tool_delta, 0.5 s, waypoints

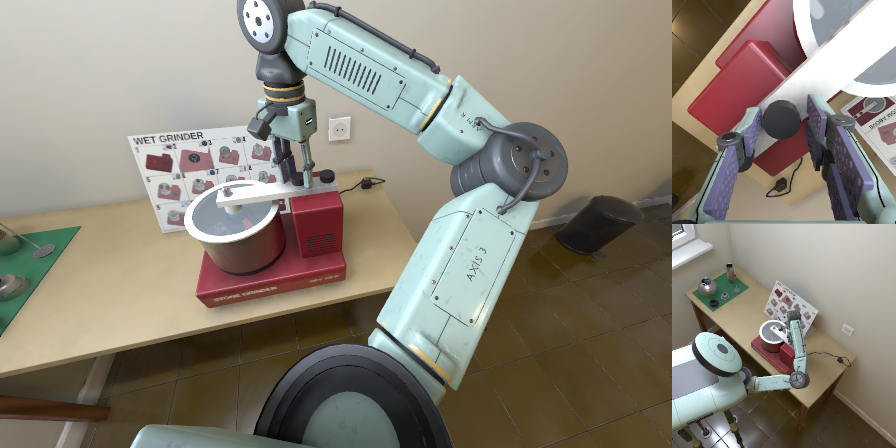R -81 277 400, 0 100 0, -86 0 51, 41. Base. Head 8 47. Camera 1346, 0 73 68, 100 0 0

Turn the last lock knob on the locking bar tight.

R500500500500500383500 B500500500 E501500
